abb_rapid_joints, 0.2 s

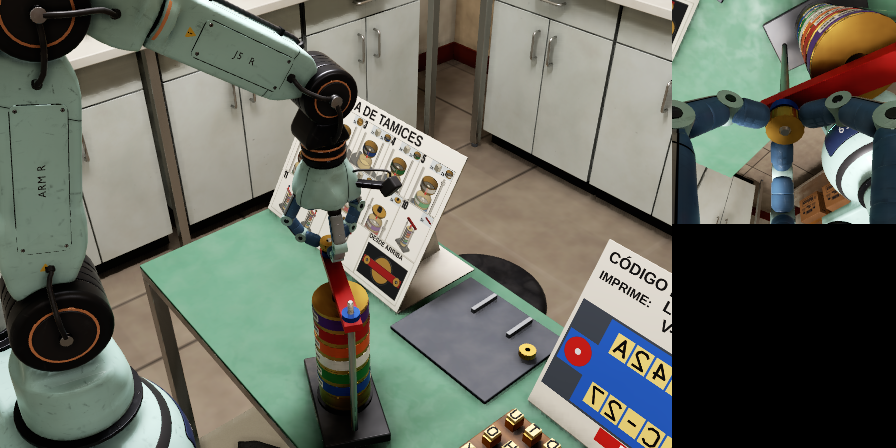R joints 11 1 121 1 54 160, 360 -68 256, 1 0 -100, -99 -15 -1, 24, tips 0 -20 132, 17 11 133, -18 9 133. Torso joints 321. Base. Camera -131 -763 922, 47 65 -59, 79 -61 -4
MoveAbsJ [10.8,0.9,121.1,0.7,53.7,160.3], vmax, fine, tool0;
g_MoveTo 24.4;
Set_thumb [0.0,-20.0,131.9];
Set_index [17.2,10.8,133.1];
Set_middle [-18.4,8.8,132.9];
Set_torso [321.3];
Set_base [0.0,0.0,0.0];

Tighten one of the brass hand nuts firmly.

MoveAbsJ [10.5,1.0,121.1,0.0,53.9,136.0], vmax, fine, tool0;
g_MoveTo 32.0;
Set_thumb [0.0,-24.0,131.9];
Set_index [20.5,12.4,133.0];
Set_middle [-21.3,11.5,132.9];
Set_base [-0.1,0.1,0.0];
